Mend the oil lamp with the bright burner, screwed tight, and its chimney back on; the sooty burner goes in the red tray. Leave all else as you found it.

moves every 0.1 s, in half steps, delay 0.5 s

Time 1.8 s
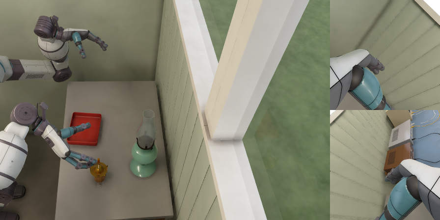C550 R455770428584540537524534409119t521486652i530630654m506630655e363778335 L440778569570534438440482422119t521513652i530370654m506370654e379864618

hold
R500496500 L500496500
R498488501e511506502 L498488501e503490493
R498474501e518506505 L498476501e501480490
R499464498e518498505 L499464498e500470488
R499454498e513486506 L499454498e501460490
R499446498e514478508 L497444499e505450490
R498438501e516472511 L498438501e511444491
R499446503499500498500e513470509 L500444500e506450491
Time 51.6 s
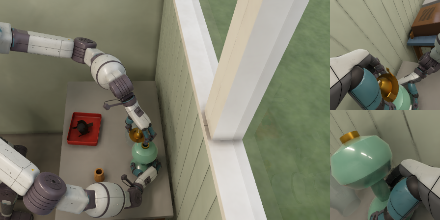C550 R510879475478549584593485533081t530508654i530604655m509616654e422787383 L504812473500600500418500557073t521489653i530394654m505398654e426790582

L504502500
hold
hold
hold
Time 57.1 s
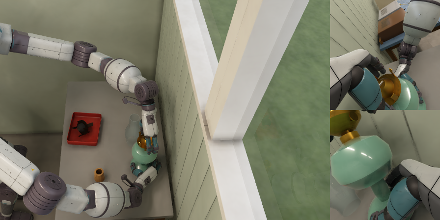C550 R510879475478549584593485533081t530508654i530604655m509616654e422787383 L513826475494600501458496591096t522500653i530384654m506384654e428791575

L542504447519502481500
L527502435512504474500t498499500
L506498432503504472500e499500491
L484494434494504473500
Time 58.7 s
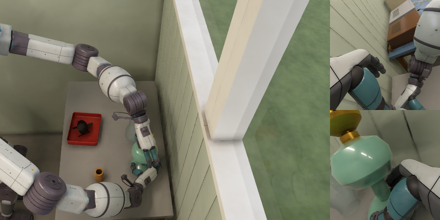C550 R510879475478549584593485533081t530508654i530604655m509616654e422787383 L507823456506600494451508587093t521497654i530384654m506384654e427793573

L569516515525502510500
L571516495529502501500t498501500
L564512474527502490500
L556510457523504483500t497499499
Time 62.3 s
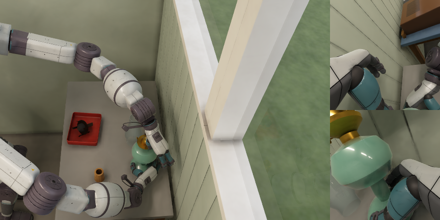C550 R510879475478549584593485533081t530508654i530604655m509616654e422787383 L521825453511599507432502573094t519499653i530384654m506384654e433784564

L522518569502474529500
L529516553507474522500t498503499
L517508523507474507500e505484497
L495500496506474491500t497502499e502490503
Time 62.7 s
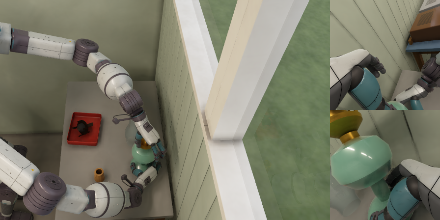C550 R510879475478549584593485533081t530509654i530604655m509616654e422787383 L511825462501600490419507558094t523498654i530384654m506384654e427790579

L478498483508474483500
L472506489512474485500t499499500
L480518498514472489500
L492530505513472491500
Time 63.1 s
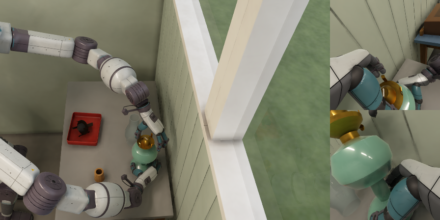C550 R510879475478549584593485533081t530509654i530604655m509616654e422787383 L514827475486598490409491541096t524500653i530384654m506384654e427788580

L499532506511480495500
hold
hold
L503502501
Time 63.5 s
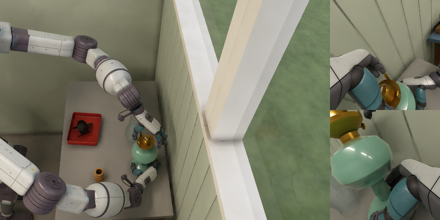C550 R510879475478549584593485533081t530509654i530604655m509616654e422787383 L510827474497600494403498523097t521501653i530384654m506384654e427789581

hold
hold
hold
L504506500
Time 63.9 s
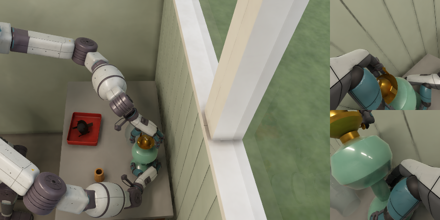C550 R510879475478549584593485533081t530509654i530604655m509616654e422787383 L509831475500600500401500511096t521501653i530384654m506384654e427790579

hold
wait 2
Lt500496500i500503500m500503500
Lt500493500i500506500m500506500
Lt500490500i500509500m500509500
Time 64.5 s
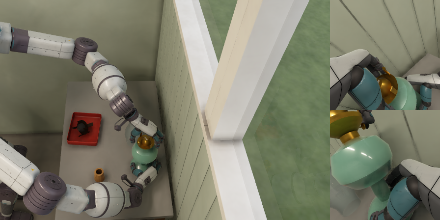C550 R510879475478549584593485533081t530509654i530604655m509616654e422787383 L509832475500600500401500511096t521501653i530384654m506384654e427790579

Lt500489500i500510500m500510500
Lt500488500i500511500m500511500
Lt500489500i500506500m500502500
Lt500487500i500509500m500503500
Lt501473497i499518499m501508499
Lt503462494i499525497m501513498
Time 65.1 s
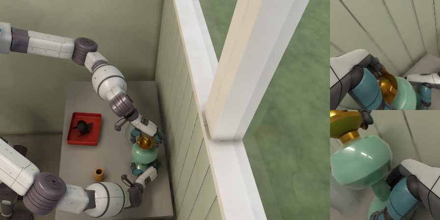C550 R510879475478549584593485533081t530509654i530604655m509616654e422787383 L509832475500600500401500511081t521493653i530391654m506391654e427790579

hold
L503502501t502461493i499527497m501515498
hold
hold
hold
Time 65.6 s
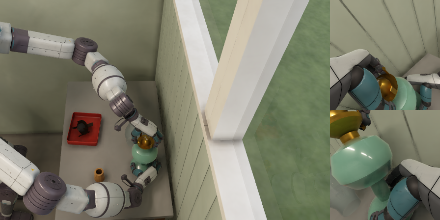C550 R510879475478549584593485533081t530509654i530604655m509616654e422787383 L509832475500600500401500511071t522486653i530396655m506395654e427790579

L503504501
L503504501500508500500
L503504501500520500500
L503504501499530503500
L503504501499538503500e496488524
L504504500500542500500
L504504500500542500500
L504504500498542501500
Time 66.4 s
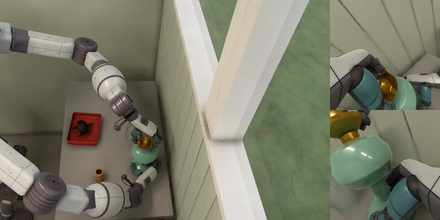C550 R510879475478549584593485533081t530509654i530604655m509616654e422787383 L509832475501600500401501517070t521486653i530396655m506395654e427790580

L504504500499542503500
L504504500499542503500
L504504500498542501500
L503504498498542501500
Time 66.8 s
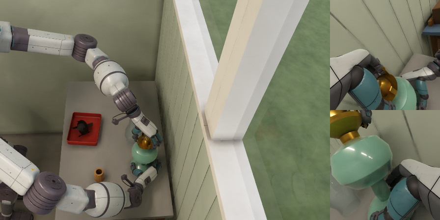C550 R510879475478549584593485533081t530509654i530604655m509616654e422787383 L509832475501600501410500544070t521487653i530396655m506396654e426788584

L503504498501544502500
L505504497501544502500e506492491
L504504495498542501500
L502504496498532501500
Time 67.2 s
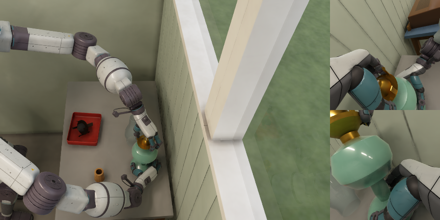C550 R510879475478549584593485533081t530509654i530604655m509616654e422787383 L509832475501600500426500568070t523487653i530397655m505396654e426787587

L502504496499524503500t495460492i500526496m502512498
R502504499500500500500 L503504498500494500500t491460492
hold
R502504499
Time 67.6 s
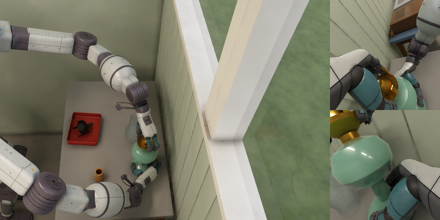C550 R510879475478549584593485533081t530509654i530604655m509616654e422787383 L509832475501600500448500586070t527487654i529396655m504397654e426786586

hold
Lt494461492i500526496
L502502499500500500500
hold
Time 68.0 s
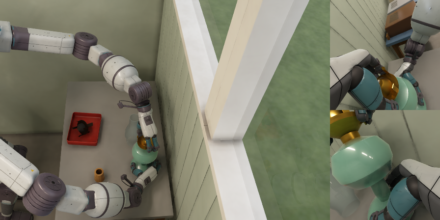C550 R510879475479549585593484532081t529509654i530604655m507616654e421787382 L510832475501600500448500585070t525487653i530397655m505397654e426786586

Lt494460492m502512498
hold
R501506494 Lt495472496i500518498m502509498
R502492485498498504500t493500500i500503500m499496500 L504502500498506501500t499492500i500505500m500503500
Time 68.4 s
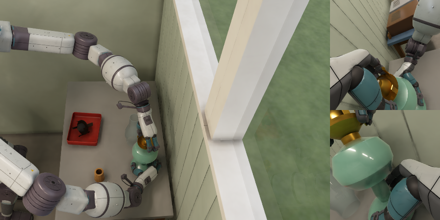C550 R510879475479549585593485532080t528509654i530604655m507615654e421787382 L510832475501600500448500585070t524488653i530397655m505397654e426786586

R505478466497498507500t493494500i500509500m499499500 Lt501500500i500499500m499500500
R516472433501498509500t496490499i500511500m499502500 Lt500501500m500499500
R525472408505500508500i500509500 L502502499500504500500i500499500m500499500
R529460403512502511500t500495500 Lt499499500i500499500m500498500
R524438418516504514500t500498500 Lt499501500i499496500m500496500
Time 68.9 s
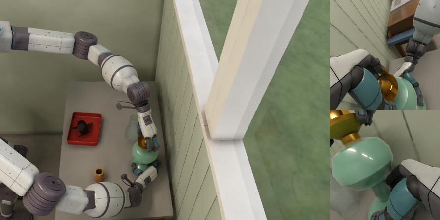C550 R510878475478549584593485532079t526510654i530604655m507614654e422786382 L510832475501600500447501585071t523488653i530397655m505396654e426787586

R517416444521504518500 Lt498505500i499493500m500493500
R512402466522504519500 L500496500t497508500i500491500m501491500
R506404484522504519500 L498478501t496510500i500492500m501492500
R505416490520504516500 L498454501t498504500i500496500m501496500
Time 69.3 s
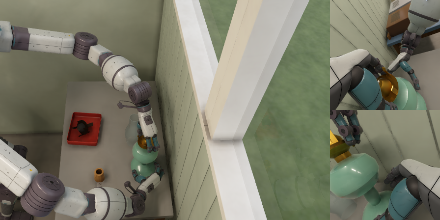C550 R514871459476545586594490532095t522500653i530616655m506616654e421781378 L510832475501600500450501586076t525492653i530395655m505395655e426787586

R501444494514502510500 L499432506498496501500
R501470497508502505500 L496426512497488502500t501498500
R500490500504500502500 L492444524495478503500e494476535
R501498502 L488468534492470503500t500499500e483488548
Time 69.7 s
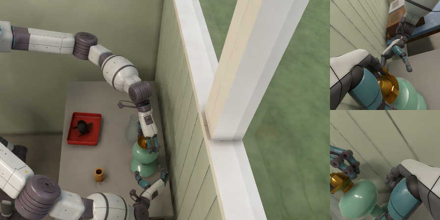C550 R517852450474529592596498528096t522500653i530616655m506616654e419772372 L510830475501600500450501586093t522500653i530386655m505386655e427786586

L486490542489466505500
L486498545486462504500
L483502544488462503500
L484502541488462503500
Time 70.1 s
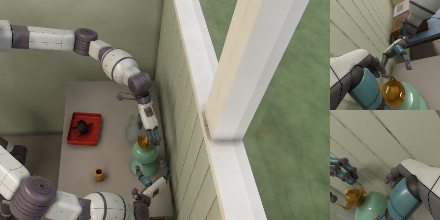C550 R517843449474521594596501526096t522500653i530616655m506616654e418769370 L509816477500600498443502582095t521500653i530385655m506385655e427780589

L483504540489464505500
L484504541489462505500
L485504543489462505500e471514540
L485504543488462503500e470512538
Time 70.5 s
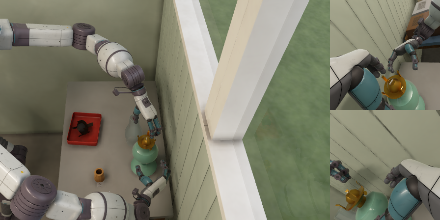C550 R517843450474521594596501527096t522500653i530616655m506616654e418769370 L506815486500599489423507564094t521500653i530385655m506385655e421783601

L482502542488464503500
L481504541489464505500
L483504540490462504500
L484504541490462504500
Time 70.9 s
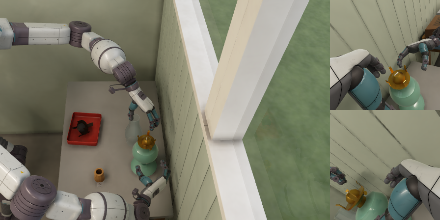C550 R517843450474521594596501527096t522500653i530616655m506616654e418769370 L503815494501598481409509540094t521500653i530385655m506385655e415786609

L484502541489462505500
L482504542489462505500
L483504540488462503500e478514521
L483504540489464502500
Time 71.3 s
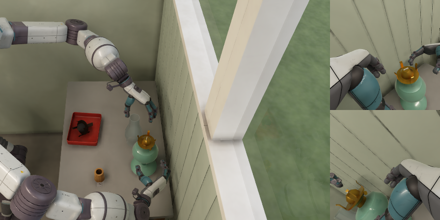C550 R517843450474521594596501527096t522500653i530616655m506616654e418769370 L499816502505596473401509514094t521500653i530385655m506385655e408790616

L483506540490464504500
L483508540489464505500
L483520537489464505500
L485530533493470504500
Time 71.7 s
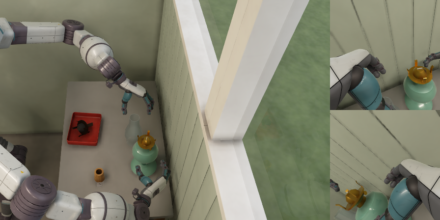C550 R517843450474521594596501527096t522500653i530616655m506616654e418769370 L496816511511594467401506486094t521500653i530385655m506385655e403794621

L490536521495480503500
L495534510498490501500e488512503
L498522501
hold
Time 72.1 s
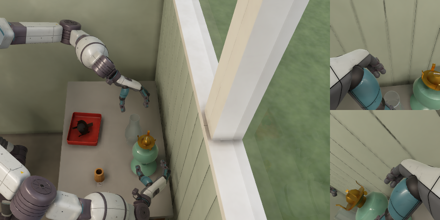C550 R517843450474521594596501527096t522500653i530616655m506616654e418769370 L493818519518591463408502461094t521500653i530385655m506385655e398798624

hold
L500502500
hold
hold
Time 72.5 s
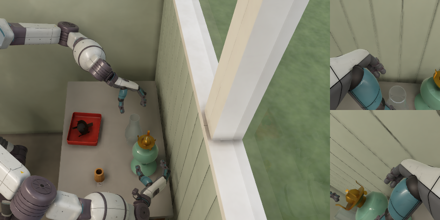C550 R517843450474521594596501527096t522500653i530616655m506616654e418769370 L492824522520590462412500452094t521500653i530385655m506385655e395801624

L498498501
hold
L497498499
hold
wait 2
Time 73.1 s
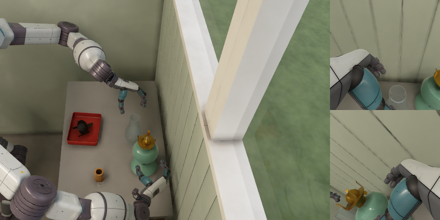C550 R517843450474521594596501527096t522500653i530616655m506616654e418769370 L492824522520591463412500452094t521500653i530385655m506385655e395801624

L502512492t500497500i500502500m500503500
L503528482t500493500i500506500m500507500
L504544473t500491500i500509500m500510500
L506550472t500489500i500511500m500511500
L509554473t500489500i500511500m500511500e505522478
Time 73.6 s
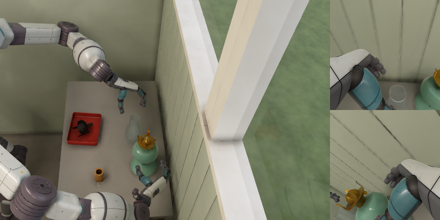C550 R517843450474521594596501527096t522500653i530616655m506616654e418769370 L491824522520591463412500452094t521500653i530385655m506385655e395801624

L510552475t500490500i500511500m500511500e504520481
L510540482t500490500i500511500m500511500
L505528490t500491500i500511500m500511500
L504512495t500491500i500502500m500505500
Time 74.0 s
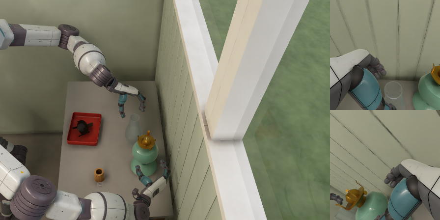C550 R517843450474521594596501527096t522500653i530616655m506616654e418769370 L492832517520591463412499452076t521491653i530394655m506395655e396805620

Lt500501500i500501500m500501500
Lt500497499i500504499m500501499
L500504500t500492498i500510498m500504498
Lt500486498i500511498m500505499
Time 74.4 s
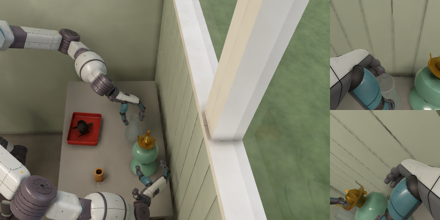C550 R517843450474521594596501527096t522500653i530616655m506616654e418769370 L494840513520591463412499452050t521478653i530408655m506408655e397809617

hold
Lt501485498i500510499m500506500
Lm500506499
Li499511498
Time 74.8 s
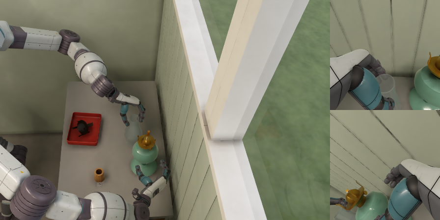C550 R517843450474521594596501527096t522500653i530616655m506616654e418769370 L494841513520590463412500452048t522478653i530410654m506410654e397809617

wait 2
L500500500
L500482500
L500458500
L502422499e521466503
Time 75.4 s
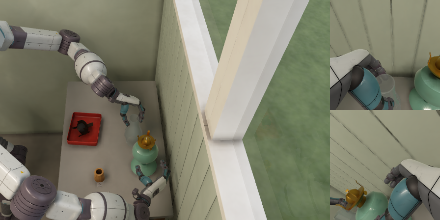C550 R517843450474521594596501527096t522500653i530616655m506616654e418769370 L494841513520590463412500452047t522477653i530410655m506411654e397809617

L500398500e528454503
L501386497e532450498
L502388496e532452494
L505386492498502501500e535450492
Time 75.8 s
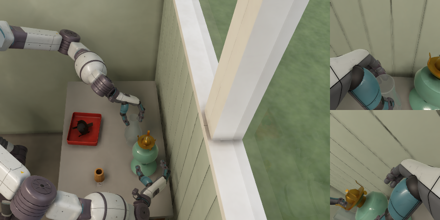C550 R517843450474521594596501527096t522500653i530616655m506616654e418769370 L494837513520591463412500452047t522478653i529410655m505411654e398808617

L505388492501504502500e536448489
L505388490501504502500e538448485
L508386486500506500500e538446481
L509390480500506500500e538446478
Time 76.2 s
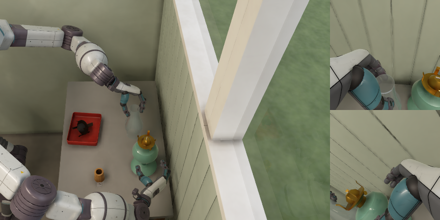C550 R517843450474521594596501527096t522500653i530616655m506616654e418769370 L494815513520590462412500452047t522478653i529410655m505411654e404799617

L512390474500508500500e541444471
L517394463500512500500e543444463
L522404453500516500500e541448457
L528426437500522500500e540458448
